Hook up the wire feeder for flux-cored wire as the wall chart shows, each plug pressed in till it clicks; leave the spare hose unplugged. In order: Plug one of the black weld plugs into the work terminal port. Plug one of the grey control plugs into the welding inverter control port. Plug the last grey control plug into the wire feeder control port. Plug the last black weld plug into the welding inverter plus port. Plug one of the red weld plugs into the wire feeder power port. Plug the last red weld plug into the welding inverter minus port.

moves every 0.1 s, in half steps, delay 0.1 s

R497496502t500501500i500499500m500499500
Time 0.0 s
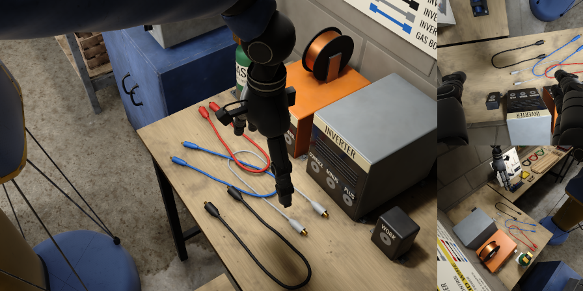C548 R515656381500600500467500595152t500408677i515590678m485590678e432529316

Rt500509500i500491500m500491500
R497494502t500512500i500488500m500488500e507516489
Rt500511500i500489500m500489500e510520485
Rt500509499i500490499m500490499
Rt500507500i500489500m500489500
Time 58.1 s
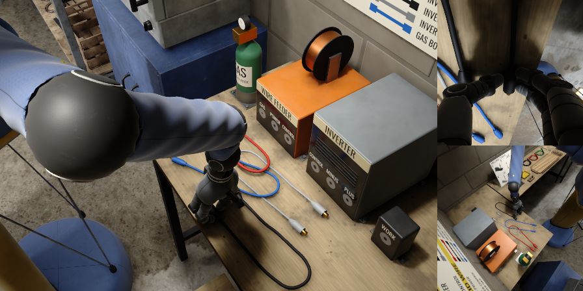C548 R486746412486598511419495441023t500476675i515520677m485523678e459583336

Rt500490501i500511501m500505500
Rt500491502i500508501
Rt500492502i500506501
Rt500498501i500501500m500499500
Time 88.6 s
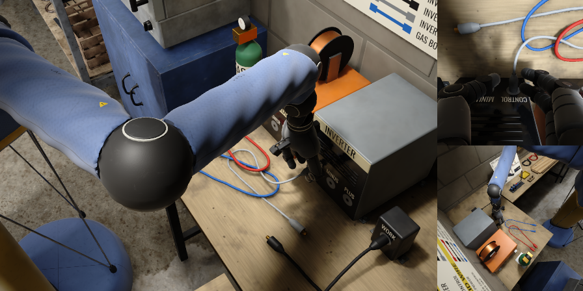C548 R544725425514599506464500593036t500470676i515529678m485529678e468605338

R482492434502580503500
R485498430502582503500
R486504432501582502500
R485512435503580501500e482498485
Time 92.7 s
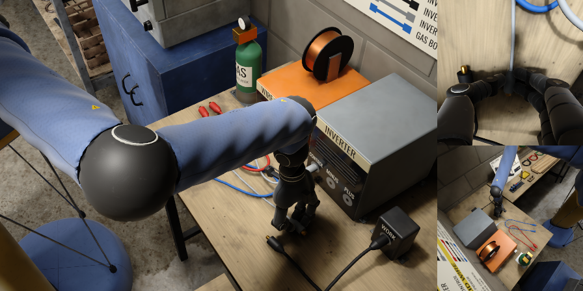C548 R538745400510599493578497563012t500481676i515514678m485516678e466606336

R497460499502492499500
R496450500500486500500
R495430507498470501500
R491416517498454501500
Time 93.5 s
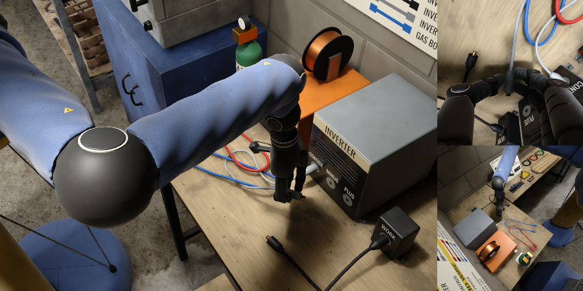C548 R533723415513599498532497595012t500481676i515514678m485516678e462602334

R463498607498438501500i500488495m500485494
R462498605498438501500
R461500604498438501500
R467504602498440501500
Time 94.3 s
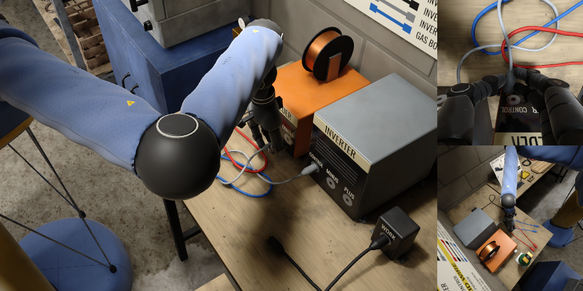C548 R526730454510599506451500587012t500481676i515514678m485516678e481617352

R510514510
R501502502
hold
R497496499501500497500
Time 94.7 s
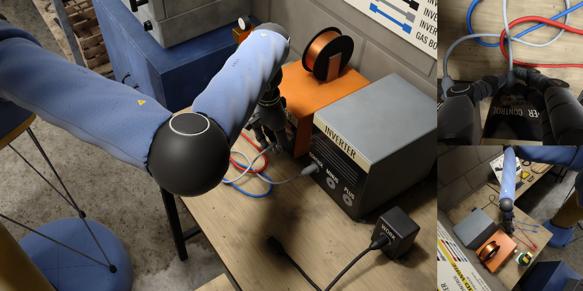C548 R528732456510599506446500584012t500481676i515514678m485516678e482618353

hold
hold
R505498504
R510500510
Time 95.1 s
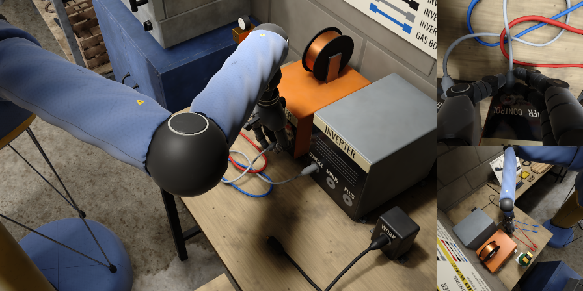C548 R528733456511599506446500584012t500481676i515514678m485516678e482618353

R513498511
R512496509
R509496508
R508496507
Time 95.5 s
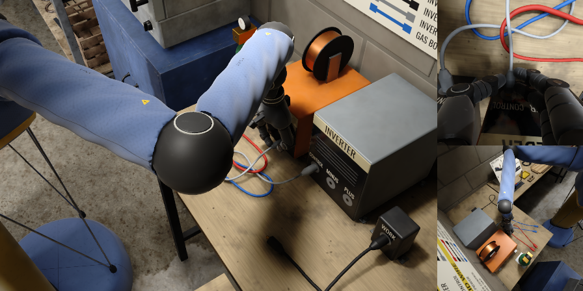C548 R532733458510599506446500584012t500481676i515514678m485516678e484620356

R505496504
R502496503
hold
hold
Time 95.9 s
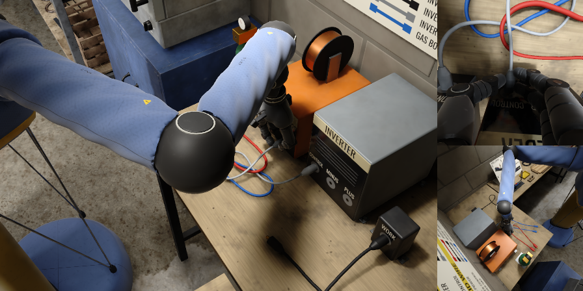C548 R532733459510599506446500584012t500481676i515514678m485516678e485621356

hold
hold
R505496504t500518492i500486494m500482492
R508496507t500524489i500482492m500477490
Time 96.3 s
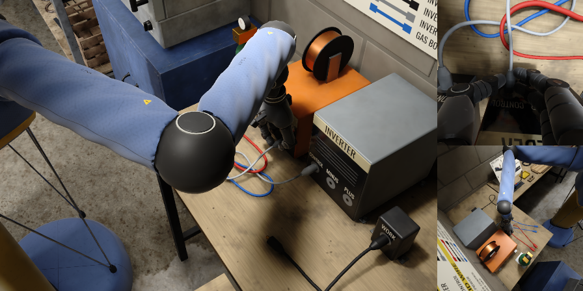C548 R533733459510599506446500584012t500481676i515514678m485516678e485621357

R511496507t500525488i500481491m500477489
R514496508
hold
Ri500481492m500476489
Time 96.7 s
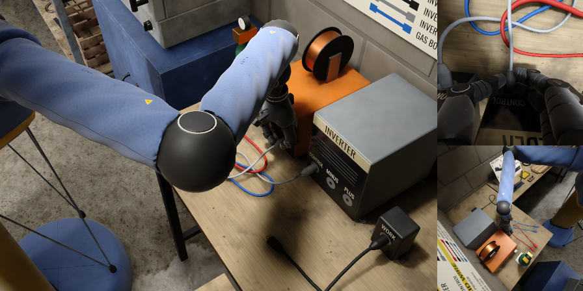C548 R534733459510599506446500584011t500482676i515514677m485516678e486622358

hold
hold
R502496503
R498496501
R495496499
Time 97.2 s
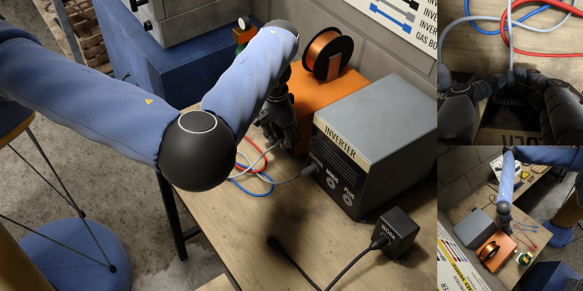C548 R534733459510599506446500584011t500482676i515514677m485516678e485621358

R494496497
hold
hold
Rt500513495i500490496m500488495
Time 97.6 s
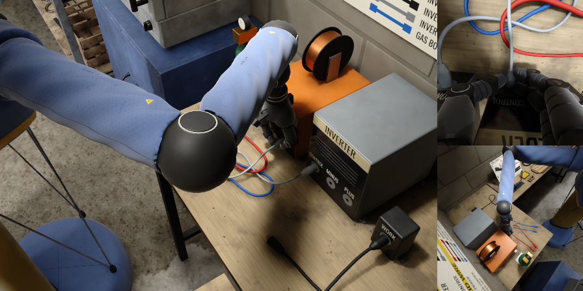C548 R534733459511599507446500584012t500481676i515514678m485516678e485621357

Rt500501500i500499500m500499500
Rt500498500i500501500m500501500
Rt500497500i500503500m500503500
R495496499t500497499i500504499m500503499
Rt500495500i500508500m500506500
R497496499m500506500
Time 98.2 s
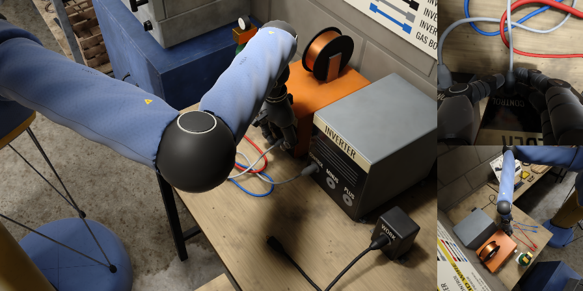C548 R533733459511599506446500584017t500478676i515517678m485519678e485621357

hold
Rm500502500
Ri500501500
hold
hold
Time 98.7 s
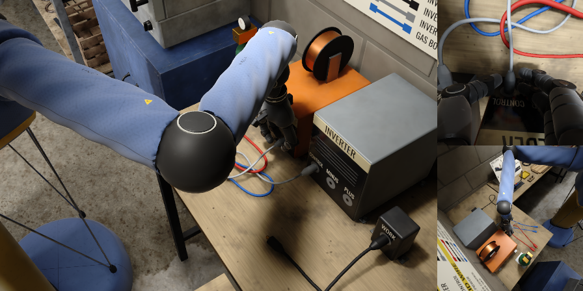C548 R533733459511599506446500584028t500474676i515524678m485525678e485621357

R490482494t500496500i500505500m500504500
R482466485502496499500
R475454461502482499500i500504500
R472452435500468500500e450458439
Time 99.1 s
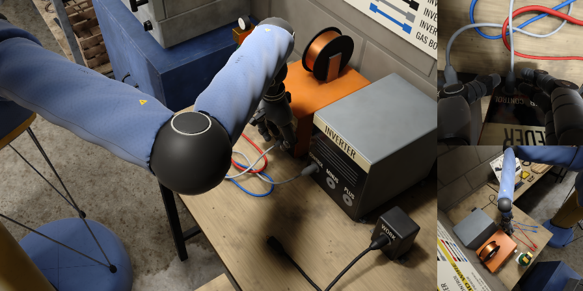C548 R531728455511599508442500581035t500471676i515528678m485528678e481616352

R477466412501452502500
R487486401504442502500
R493496393502438503500
R495498392502436503500
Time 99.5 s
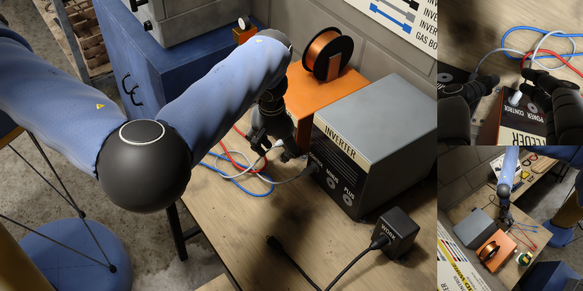C548 R527724438507599512418499557036t500470676i515529678m485528678e470608340

R495496392502436503500e445456458
R494496390503436501500e450462466
R493496393503438501500
R493496393501436502500
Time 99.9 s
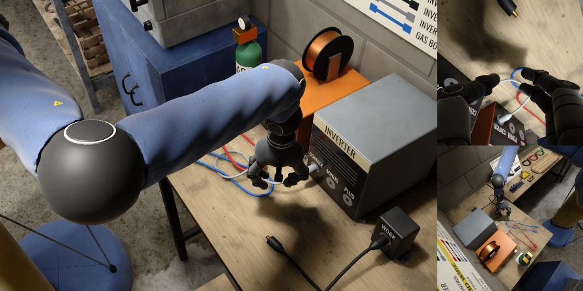C548 R527724411498599514400497507036t500470676i515529678m485528678e455595329

R494498395499436503500
R495502399501438502500
R495520408501440502500e498484504
R495538427499446503500
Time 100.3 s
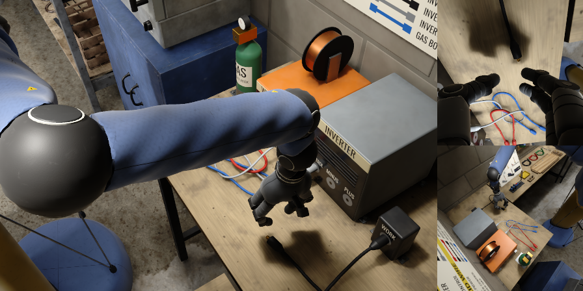C548 R525726389491599513408496461036t500470676i515529678m485528678e451587328

R497544460498458501500
R498540485498470501500
R499522498499484498500
R497504499499496498500
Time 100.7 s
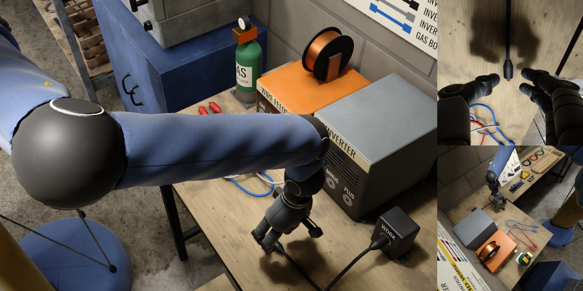C548 R526734384487599510420495441036t500470676i515529678m485528678e455588331

hold
hold
R497514502500496500500t500502500i500498500m500498500
R498532504500492500500t500503499i500497499m500497499
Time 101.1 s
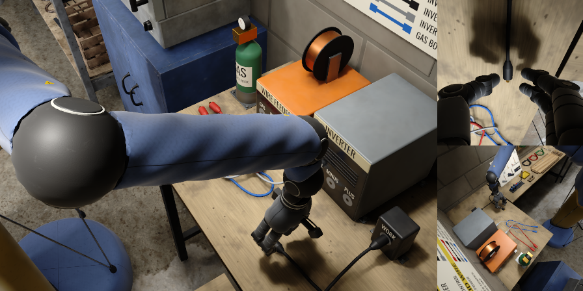C548 R525735384487599509420495440035t500471676i515529678m485528678e455588331

R499542503t500501500i500498500m500498500
R498542501500496500500t500504499i500496499m500497499
R498530501t500500501i500500501m500500501
R496518500t500503500i500497500m500497500
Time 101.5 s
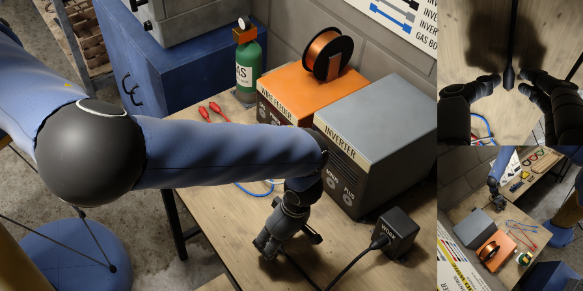C548 R526744384486599509422495437029t500474676i515525678m485526677e459592334

R496508500t500498501i500501501m500501501
Ri500501500m500501500
hold
hold
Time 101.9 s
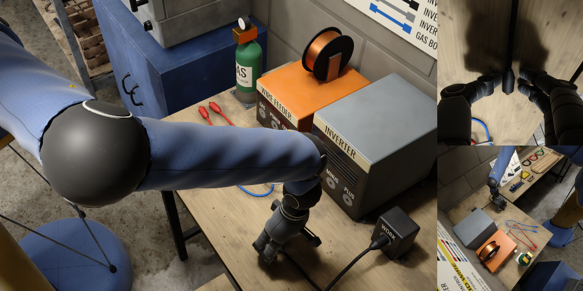C548 R525745384487599509422495437031t500473676i515526678m485526678e460592334

hold
hold
Rt500504500i500495500m500495500
hold
Rt500504500i500495500
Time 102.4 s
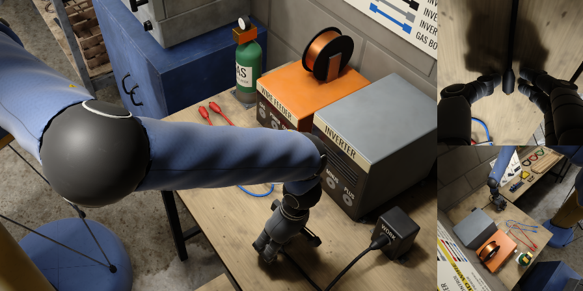C548 R525745384487599509422495437026t500475676i515523678m485524678e460592334

R497496499t500504500i500495500m500495500
Rt500504500i500495500m500495500
Rt500504500i500495500m500495500
Rt500499500i500495500m500500499
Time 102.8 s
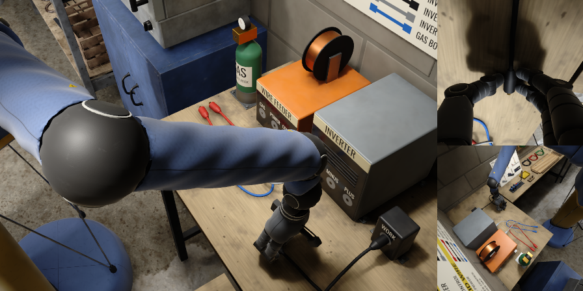C548 R525745384487599509422495437019t500478677i515519678m485520678e460592334

Ri500495500m500501500
Rt500507497i500496498m500494498
Rt500515495i500493497m500489497
Rt500515495
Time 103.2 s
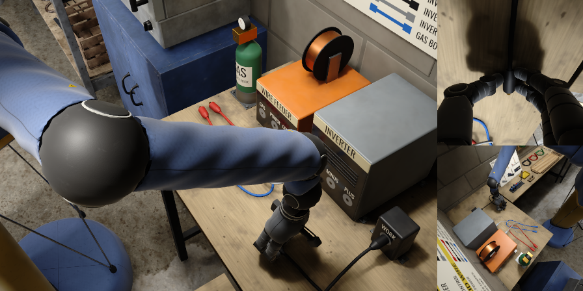C548 R525745384487599509422495437018t500478676i515516678m485519678e460592334

Ri500492497
hold
Ri500491496m500489496
hold
hold
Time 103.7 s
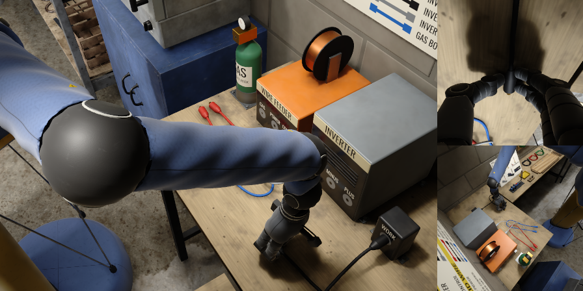C548 R525745384487599509422495437016t500479676i515517678m485519678e460592334

R498486501t500513495i500490496e502508499
R498476501499502498500t500514495m500488496e494502494
R497464499499508498500e488494491
R497456499500520500500
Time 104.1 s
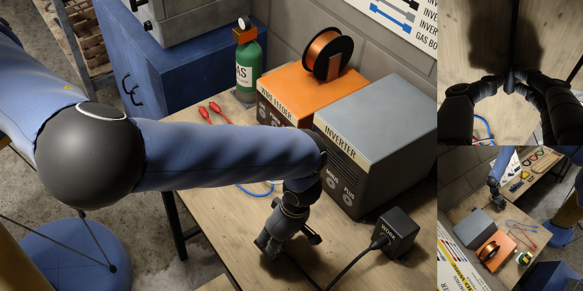C548 R525742384488599509422496438016t500479676i515517678m485519678e458592333

R504444502502544499500i500489496
R514438508502568499500t500515494m500487495
R534448519502580499500t500516493i500488495e483516482
R555468531501584497500t500517493m500486495e502536492
